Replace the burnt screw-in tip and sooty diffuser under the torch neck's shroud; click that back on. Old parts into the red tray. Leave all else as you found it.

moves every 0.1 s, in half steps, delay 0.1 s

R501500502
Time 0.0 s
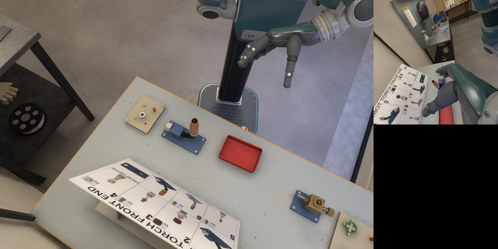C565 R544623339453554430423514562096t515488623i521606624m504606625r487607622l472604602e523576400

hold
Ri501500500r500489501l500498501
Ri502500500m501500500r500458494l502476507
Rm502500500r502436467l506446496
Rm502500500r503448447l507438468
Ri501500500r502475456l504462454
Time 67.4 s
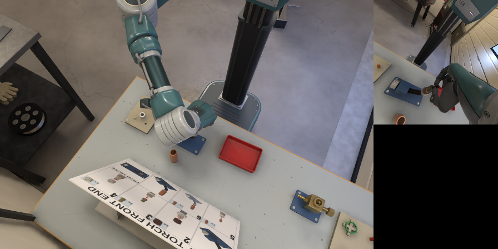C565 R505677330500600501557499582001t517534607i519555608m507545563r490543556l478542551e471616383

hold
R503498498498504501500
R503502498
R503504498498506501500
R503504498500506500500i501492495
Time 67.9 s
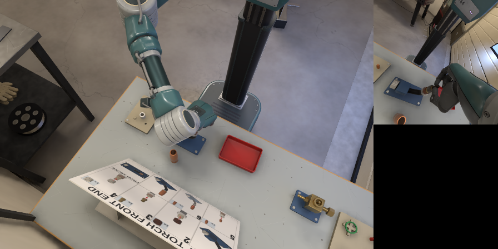C565 R505677330500600500558500581001t517534607i519555608m507545563r490543556l478542551e470617383

R503504498
hold
hold
R502504499498504501500t500503498i501496498
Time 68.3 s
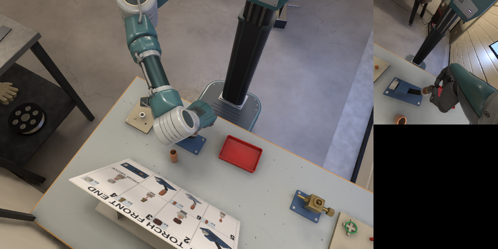C565 R505677330500600500560499580001t517534606i519555608m507545563r490543556l478542551e470617383

R502504499498506501500t499500500i500499500
R502504499500510500500t500499500i500501500
R503502500500518500500t500498500i500501500e491498504
R503502500500552500500t500497500i500502500
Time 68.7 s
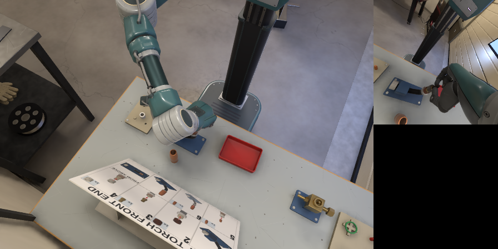C565 R505678330500600500564500577002t517534606i519556608m507545563r490543556l478542551e469617384

R503500500500586500500t500496500i499503500e440500547
R501500502500606500500i499507500m500499504r500499504l501498502
R501498502500610500500t500499500m500498507l501498503
R501498502500612500500t500501500m500498507r500498507l501498505e431488578
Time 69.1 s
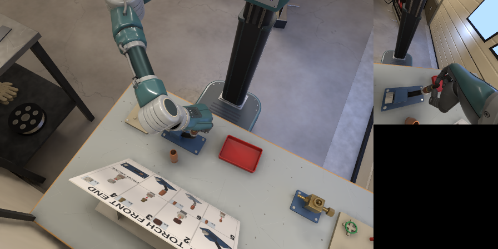C565 R505678329499600500596501527008t517530606i518561608m507544565r490542558l478540552e455617396

R503498500500610500500i500501500m499500507l500499504
R504498499499600498500r500501503e455462561
R504500499499590498500m500500504r500500502l500500502e474440542
R502500499498580501500m500500502r500500502
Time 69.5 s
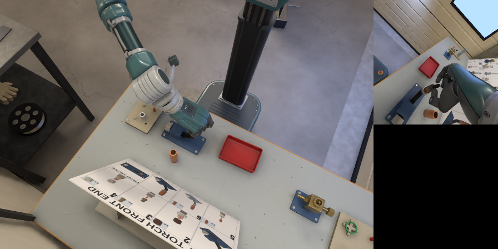C565 R504678329500600501589501455008t517531606i518564608m506544573r490541563l478539557e446608408

R503500500498568501500r500499503l501500502
R504498502499558498500r500500501
R502500503500554500500r500499501
R502500503500552500500l500500501e508470497
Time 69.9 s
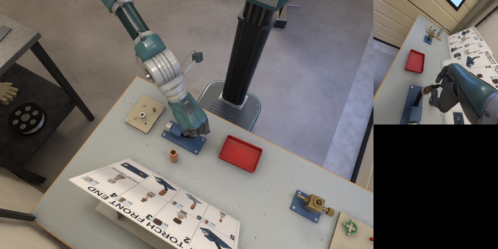C565 R504678329500600500559500419008t517531606i518564608m506543574r490541566l479539559e448594409

R502500503500554500500
R501500502500560500500
R500498500498562501500
R502498499498570501500
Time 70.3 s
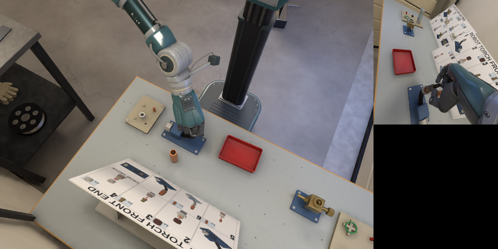C565 R504678330500600501523501403008t517531606i518564608m506543574r490540566l479539560e448595409

R502498499500588500500e518522467
R503498500500602500500
R504498502500610500500e550514433
R504500505501610502500
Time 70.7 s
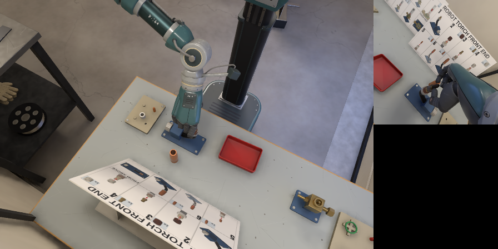C565 R504678330501600500460500408008t517531606i518564608m506543574r490540566l479539560e454600399

R504500505501610502500
R504500505501610502500e567524433
R504500505503612500500
R505500504503592500500
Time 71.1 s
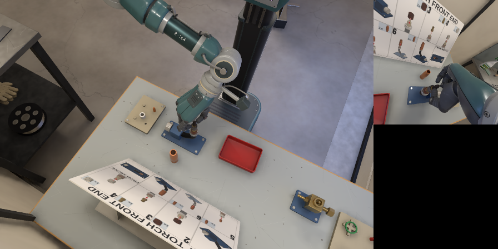C565 R504678330501600499407500464008t517531606i518564608m506543574r490540566l479539560e466605386

R505502504503550500500
hold
hold
hold
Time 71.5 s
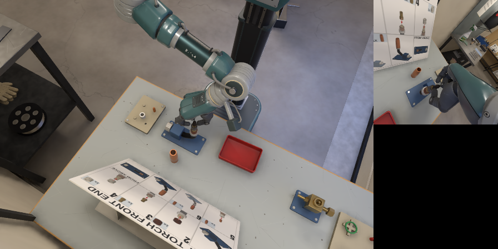C565 R504678330500600499400500495008t517531606i518564608m506543574r490540566l479539560e469607383

R503500500501498502500t500505500i500495500
hold
R503498500500496500500i500495500
Rt500498500i501495500
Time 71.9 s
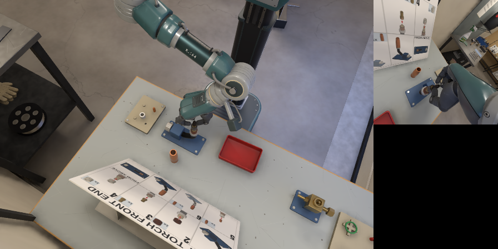C565 R504678330500600500400500494003t517534607i518560608m506543574r490540566l479539560e470607383

R501498502500496500500t500497500i500495500
R501500502500496500500i501495500
R503500500500494500500i500495500
R503500500500494500500t500502499i500498499
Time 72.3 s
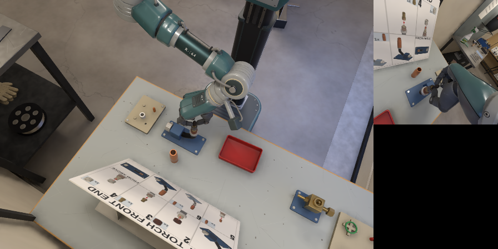C565 R504678330500600500400500491003t517531607i519555609m506543574r490540566l479539560e469607384

R504500502500490500500t501505498i501497497m500500498r500501498l500501498
R504500502500480500500m500500497r500500497l501500497
R503498500500446500500t501504498i501496497m500500497l501500497e472480523
R502498499500412500500t500503499m500500497r500500497l501501497
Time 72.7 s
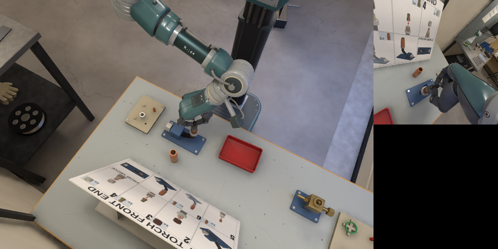C565 R504678330500600500402500479000t518534606i519555608m506543572r490540564l479539558e466605386

R500498497500394500500t499502499i500496498m500500497r500500497l500500498e442468556
R502498499500392500500i501495498m500500497l500500498
R503498498497392500500t499503498i501494497m500500497r500500497l500500498e440484570
R503498498499392498500t499504498m500500497l501501498
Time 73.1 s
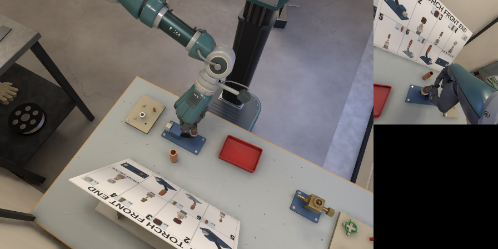C565 R504678330500600501443501418000t518534606i519555608m506544568r490540561l479539555e454600399

R504500499499394498500t500505497i501493496m500500497r500501497l501501498e454482566
R506500501500400500500t500506497i502492496m500500497l500501498
R506500501500416500500r500501498e489464528
R504500502500434497500m500501498
